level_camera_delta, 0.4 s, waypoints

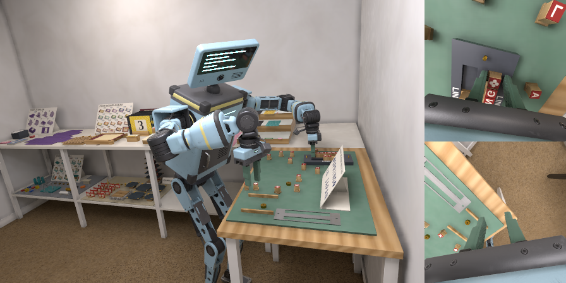R 88 419 900, 0 100 0, -74 1 -67, 36. L 488 588 1516, 2 100 -1, 29 0 96, 31. Base. Camera 633, -3 29 96, 99 11 0

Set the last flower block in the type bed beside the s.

R500500500 L500494500500500500500 B500500500
